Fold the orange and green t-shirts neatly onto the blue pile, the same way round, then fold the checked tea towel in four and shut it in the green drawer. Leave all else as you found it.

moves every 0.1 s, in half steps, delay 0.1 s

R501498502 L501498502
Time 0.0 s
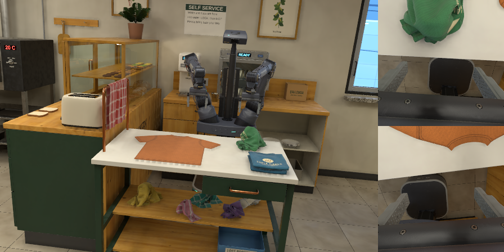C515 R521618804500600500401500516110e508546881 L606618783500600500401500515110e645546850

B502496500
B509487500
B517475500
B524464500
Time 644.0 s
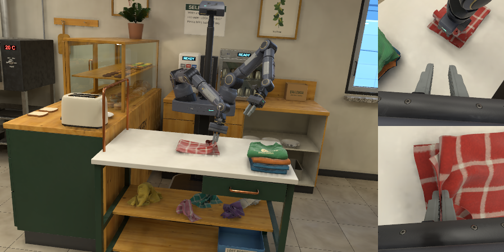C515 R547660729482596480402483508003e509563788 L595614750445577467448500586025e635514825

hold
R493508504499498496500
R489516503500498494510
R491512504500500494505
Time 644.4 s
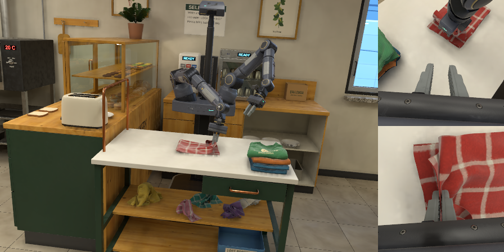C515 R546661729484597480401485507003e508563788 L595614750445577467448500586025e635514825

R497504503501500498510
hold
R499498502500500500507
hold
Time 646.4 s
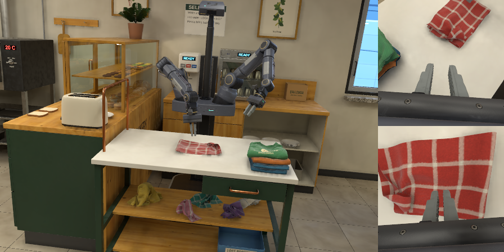C515 R511647731517598488401517502000e460551793 L595614750445577467448500586025e635514825

R426514504504498485500
R451526503505500491500
R482540503504500495500
R496548501503500497500
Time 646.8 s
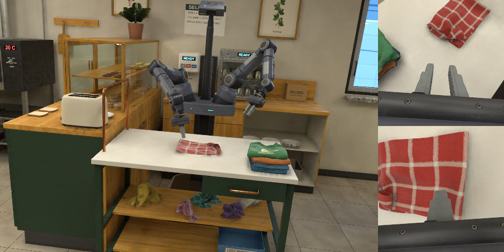C515 R501652732524597491403525502000e451555795 L595614750445577467448500586025e635514825

R496546501503500497500
R496546501503500497500e498546493
R495544503e498546493
R497526503501500498500e499528496
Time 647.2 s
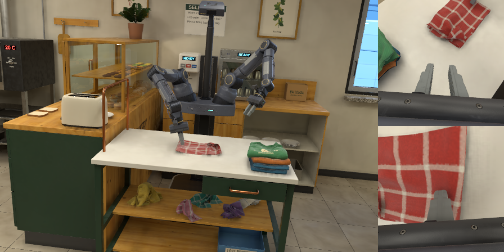C515 R500663731527596494404527502000e450564793 L595614750445577467448500586025e635514825

hold
R499500502500500500500
hold
hold
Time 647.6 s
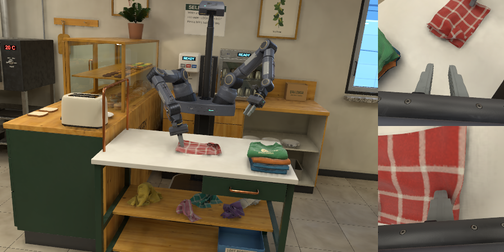C515 R500665731527596494404528502000e450568793 L595614750445577467448500586025e635514825

L466514496502506492497
L432528489506514487494
L419532485507516483500
L421532486506516481490
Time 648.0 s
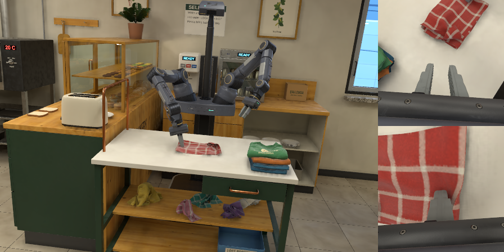C515 R500665731527596494404527502000e450568793 L586618748448581473454500589025e632515819

L418532487506516481500
L422530488507516483497
L420532487507516483500
L423532486505516483500
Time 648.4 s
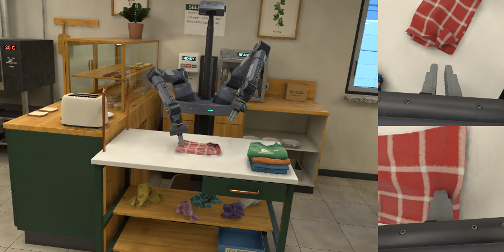C515 R500665731527596494404527502000e450568793 L568626745457589483466501594012e620517805

L420532487505518483500
L420532487507518483496
L421532486507516483500
L423532486505516483500e399528461
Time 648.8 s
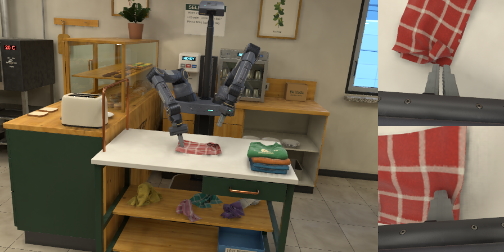C515 R500665731527596494404527502000e450568793 L551633742467594492479500598005e602520794

L434536485503514482500e406534467
L447542483503512484495e421542469
L454544480502512486500
L454544478500512485500
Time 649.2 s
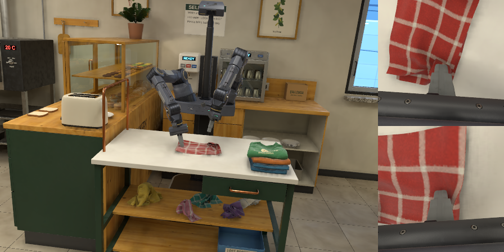C515 R499665731527596494404528502000e450567793 L536643737480598499490499600000e578530785

L454544478500512485500
L456544481500512485500
L474540488
L492536498
